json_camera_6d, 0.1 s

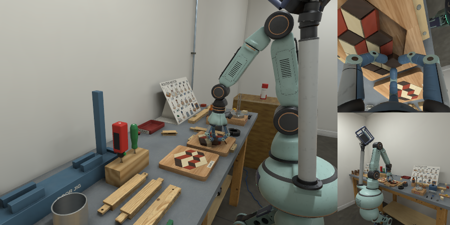R 235 139 1088, -4 96 28, 6 29 -96, 28, tips 0 -23 132, 17 9 132, -20 11 132. Base. Camera 487, 2 -96 -29
{"arm": {"position": [0.235, 0.139, 1.088], "rotation": [0.998, 0.022, 0.066, 0.057, 0.287, -0.956], "gripper": 0.028, "thumb": [0.000, -0.023, 0.132], "index": [0.017, 0.009, 0.132], "middle": [-0.020, 0.011, 0.132]}, "base": [0.000, 0.000, 0.000]}

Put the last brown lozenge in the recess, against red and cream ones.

{"arm": {"position": [0.235, 0.145, 1.089], "rotation": [0.998, 0.023, 0.066, 0.057, 0.287, -0.956], "gripper": 0.024, "thumb": [0.000, -0.022, 0.131], "index": [0.016, 0.009, 0.132], "middle": [-0.017, 0.009, 0.131]}, "base": [0.000, 0.000, 0.000]}
